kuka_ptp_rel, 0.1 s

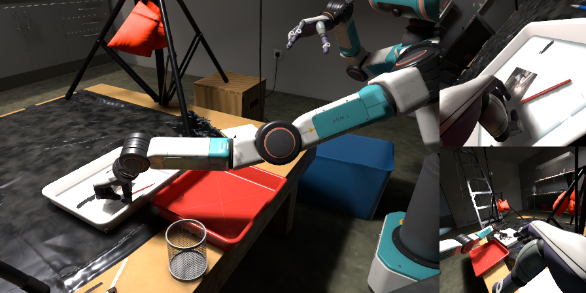R joints 78 44 -22 135 -89 67 -124, 479 -20 349, -27 72 -64, 83 51 23, 93, tips 15 -10 122, 21 103 119, 4 105 123, -13 105 119, -28 101 98. L joints 82 39 -6 30 44 -57 -38, 765 576 0, 0 7 -100, -100 1 0, 6, tips 17 -29 104, 18 -65 104, 6 -36 87, -9 -32 78, -18 -32 71. Torso joints 19. Camera 159 1019 558, 47 -74 -48, -85 -53 0

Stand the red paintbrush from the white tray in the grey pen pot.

L: GRIP(5.5)
L: SET_thumb({thumb_x 0.1, thumb_y -1.9, thumb_z 0.4})
L: SET_index({index_x 1.5, index_y 5.8, index_z -1.0})
